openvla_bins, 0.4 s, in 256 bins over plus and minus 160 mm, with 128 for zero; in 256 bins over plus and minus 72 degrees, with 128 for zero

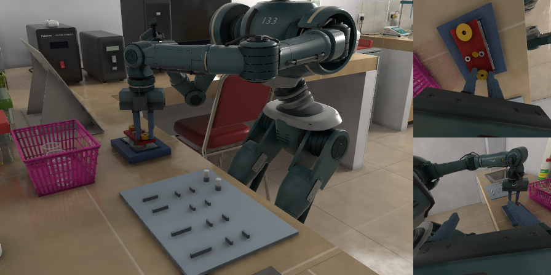R -114 -246 1217, 42 50 -76, -90 14 -41, 110. L -164 -9 1020, 1 93 36, 100 0 -2, 23. Base. Camera 421, -1 -93 -36

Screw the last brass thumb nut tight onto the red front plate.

128 128 128 128 128 128 255 128 128 128 128 139 132 29 128 128 128
